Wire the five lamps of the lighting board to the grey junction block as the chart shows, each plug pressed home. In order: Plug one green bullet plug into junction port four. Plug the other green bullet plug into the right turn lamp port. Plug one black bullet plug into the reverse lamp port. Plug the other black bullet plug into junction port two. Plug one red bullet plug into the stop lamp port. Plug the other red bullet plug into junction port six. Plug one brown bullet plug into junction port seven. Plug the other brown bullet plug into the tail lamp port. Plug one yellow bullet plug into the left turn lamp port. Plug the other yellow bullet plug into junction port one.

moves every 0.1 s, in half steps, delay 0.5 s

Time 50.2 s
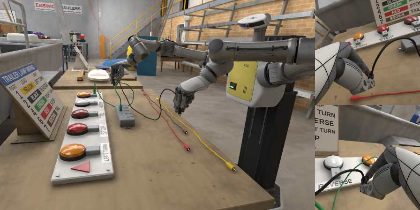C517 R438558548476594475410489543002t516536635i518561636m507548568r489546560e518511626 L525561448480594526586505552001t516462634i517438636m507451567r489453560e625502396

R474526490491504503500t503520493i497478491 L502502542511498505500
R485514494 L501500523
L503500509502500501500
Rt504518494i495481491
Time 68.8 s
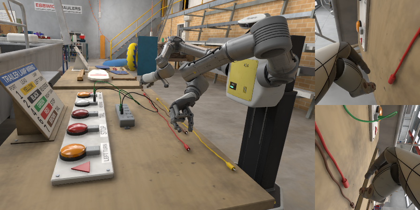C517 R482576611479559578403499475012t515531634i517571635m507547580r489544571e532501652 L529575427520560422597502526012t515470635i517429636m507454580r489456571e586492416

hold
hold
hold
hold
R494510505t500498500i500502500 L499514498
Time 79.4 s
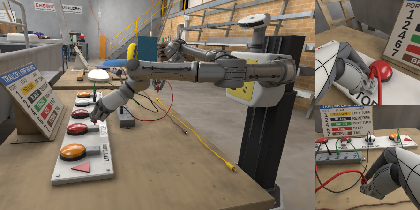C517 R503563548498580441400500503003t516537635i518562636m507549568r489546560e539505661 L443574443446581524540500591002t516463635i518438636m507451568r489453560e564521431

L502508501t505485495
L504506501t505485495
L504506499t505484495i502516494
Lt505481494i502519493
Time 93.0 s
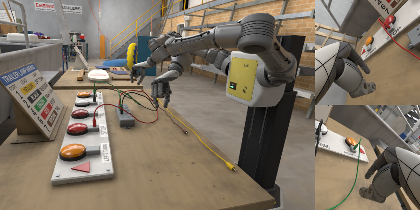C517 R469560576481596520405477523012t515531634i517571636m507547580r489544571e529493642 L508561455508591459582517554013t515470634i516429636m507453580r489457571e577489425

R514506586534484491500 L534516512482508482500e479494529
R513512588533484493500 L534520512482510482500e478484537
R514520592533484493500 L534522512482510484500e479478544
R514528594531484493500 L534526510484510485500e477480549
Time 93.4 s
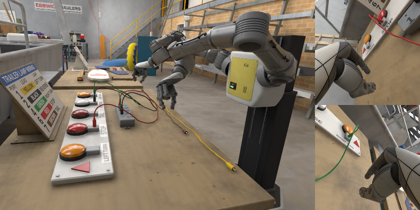C517 R471561594483590541402479505012t515531634i517571636m507547580r489544571e535492652 L515563457514583447588514546013t515470634i516429636m507453580r489457571e574488429

R515536596531484493500 L536532511484508485500e472488552
R516542593529486494500 L534534510484508485500e469494553
R514544586525488495500 L531534509485508487500e471502548
R512540572520492496500 L527530506490504491500e478512531
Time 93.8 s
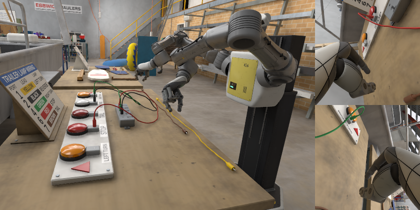C517 R474563614481578560402486488012t515531634i517571636m507547580r489544571e544492662 L522567459520573434592509538013t515470634i516429636m507453580r489457571e570485437

R510532557511494497500 L526526504
R508520536 L518518501
R506506514 L510508501
hold
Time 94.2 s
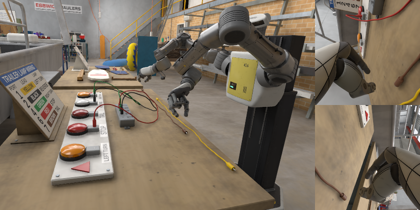C517 R476572636478564573403495475012t515531634i517571636m507547580r489544571e552495671 L530573461522561424595503530013t515470634i516429636m507453580r489457571e564483448

hold
hold
R502496501
hold
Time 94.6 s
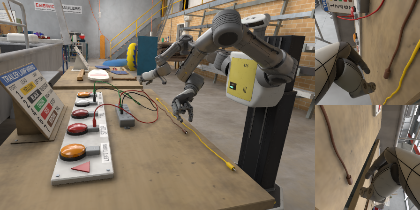C517 R478578647476559577404499471012t515531634i517571636m507547580r489544571e556497675 L534578462523559422596501529013t515470634i516429636m507453580r489457571e562485450

L503498497
hold
hold
hold
R493512504502500501500t500499501i500501500 L497514497
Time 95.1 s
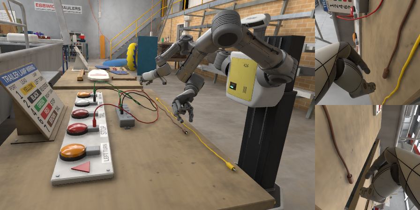C517 R478578647476559577404499471012t515531634i517571636m507547580r489544571e556497675 L534578462523559422596501529013t515470634i516429636m507453580r489457571e562485450

R485528508 L493530494
R485538508500498500500t500499500 L493540494
R489538507 L499540496
R497534503 L501534498
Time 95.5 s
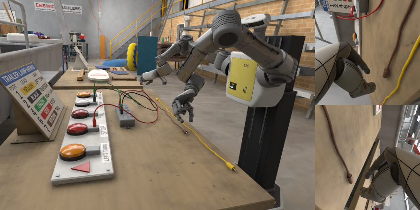C517 R478578647476559577404499471012t515531634i517571636m507547580r489544571e556497675 L534578461523559422596501529013t515470634i516429636m507453580r489457571e562485450

R500528500 L502526499
R502516499 L502514499
hold
R502500499500498500500
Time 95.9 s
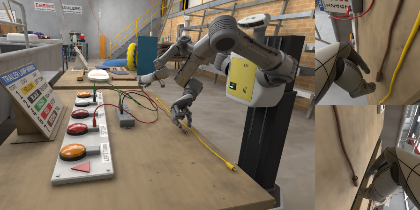C517 R475586649476559577404499470014t515530634i517572636m507547580r489544571e552500673 L533586461524559422596501530013t515470634i516429636m507453580r489457571e560491451

L502500499i500500499
hold
Ri500501500 Lt500501500
Rt500503500i500496500 Lt500497500i500504500
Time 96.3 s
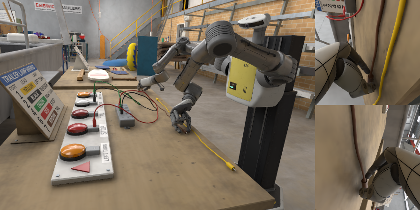C517 R474590649475559577405499470014t515530634i516572636m507547580r489544571e550502672 L533590461523559422596501529013t515470634i516429636m507453580r489457571e558494451

Rt501505500i501495500 Lt500496500
Ri501494500
Rt501506500i501493500 L501502498t501495500i501504500
Rt501505500i501493500 Lt501495500i501504500
Rt501506500i501492499 Lt501494500i501505500
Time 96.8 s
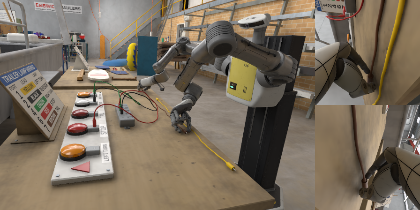C517 R474590649475559577405499470014t515529634i516571636m507547580r489544571e551502672 L533590460523559422596501529012t515470634i516430635m507453580r489457571e558494451

Rt501507499i501491499 Lt501493500i500506500
Rt501507499i501491499 Lt501493500i500506500
Rt501505499i501494499 Lt502492499i501507500
Rt501509497i502491496 Li500503500
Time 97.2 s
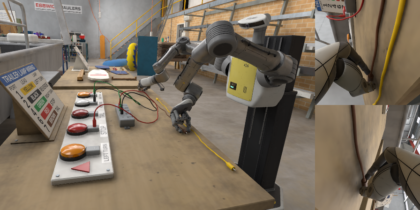C517 R474589649475559577405499470008t516533635i516566637m507547580r489544571e551502672 L533589461523559422596501529008t516467635i517433636m507453580r489457571e558494451

Rt502516495i503484494m500500497r500500497 Lt502488497i502509497
Rt502521493i504479491 Lt502481494i503515494m500500497r500499497
R502502499t502520493m500500496r500500497 Lt503476491i504521491r500500497
Rt502519493m500500497r500500497 Lt503477492m500500496r500500497
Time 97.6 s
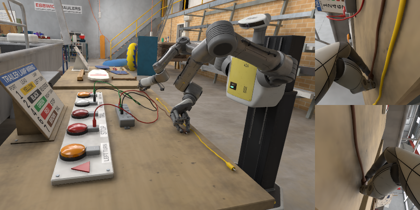C517 R474589649475559577405499470003t516535635i517562637m507547580r489544571e550502672 L533589461523558422596501529004t516465636i517437637m507453580r489457571e558494451

Rt502519494m500500497r500500497 Lt502478492m500500497r500500497
Rt502519494m500500497r500501497 Lt502478492m500500497r500500497
Rt502519494m500500497r500501497 Lt502478492m500500497r500500497
Rt502519493m500500497r500501497 Lt502478492m500500497r500499497
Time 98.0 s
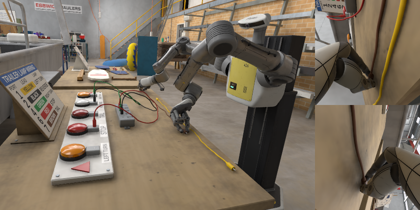C517 R474589649474558577405498470001t516537634i518561636m507547577r489544568e550502672 L533589460523558422596501529001t516463635i517438636m507453577r489456568e558494451

Rt502519493m500500497r500501497 Lt502478492m500500497r500499497
Rt502519493m500500497 Lt502478492m500500497
R502504499t502519494m500501497r500501498 Lt502478492m500500497r500499498
Rt502519494 Lt502478492i503521491m500499497
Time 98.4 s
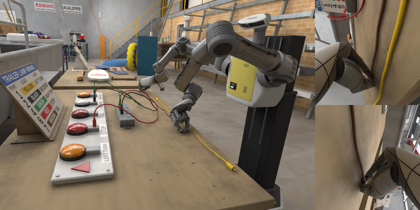C517 R474589649474558577405498470001t516537635i518561636m507547573r489545564e550502672 L533589460523558422596501529001t516462635i518438636m507453574r489457565e558494451

Rt502519494 Lt502478492r500498499
Rt502519493 Lt502478493
Rt502519493 Lt502478493
Rt502519493 Lt502478493
